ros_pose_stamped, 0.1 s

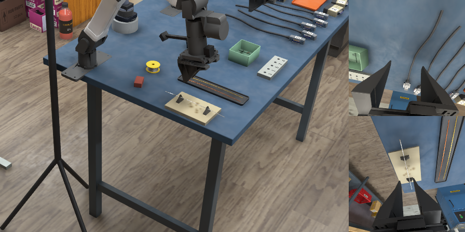R 458 -304 113, 20 0 -98, 2 100 0, 30. L 394 295 111, 1 -4 -100, -5 100 -4, 75. Camera 1168 -1636 1061, -39 70 -59, 84 53 7
right_pose: {position: {x: 0.4579, y: -0.3042, z: 0.1126}, orientation: {x: 0.010, y: 0.995, z: -0.001, w: 0.101}}
right_gripper: {position: 0.0304}
left_pose: {position: {x: 0.3939, y: 0.2946, z: 0.1109}, orientation: {x: -0.025, y: 0.999, z: -0.019, w: 0.005}}
left_gripper: {position: 0.0750}

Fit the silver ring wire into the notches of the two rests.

finished: true
